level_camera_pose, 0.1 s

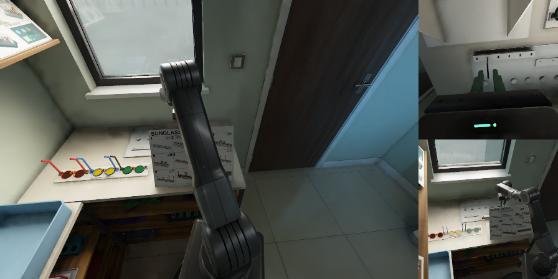R -140 604 753, 0 100 -4, -100 0 -10, 20. Base. Head 12 42. Camera 781, 0 67 74, 100 0 0
R465651438500600496400500490020 B500500500 E500500

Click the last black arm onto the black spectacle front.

R465652438500600496400500490020
